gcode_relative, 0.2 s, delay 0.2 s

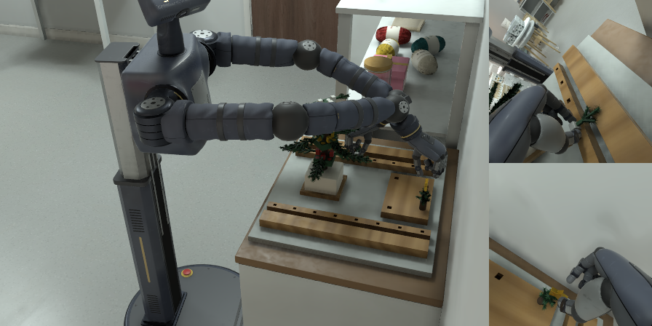R 759 -52 165, 1 0 -100, 99 -15 1, 13, tips 15 27 124, 15 67 125, 6 44 75, -10 40 66, -22 39 59. L 565 191 57, -2 -14 -99, 99 -16 0, 1, tips 15 -35 125, 16 -59 127, 7 -43 74, -10 -40 66, -22 -39 59. Base. Camera 559 -1404 1100, -19 81 -56, 98 19 -5

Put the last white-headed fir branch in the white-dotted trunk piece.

T2 G91 G1 X-0.1 Y-0.1 Z16.2 A0.0 B0.1 C0.2 S0.0
T2 M100 (thumb) 0.2 -0.9 -0.5
T2 M100 (middle) 0.0 -0.1 -2.5
T2 M100 (ring) 0.0 0.0 -2.6
T2 M100 (little) 0.1 0.0 -1.3
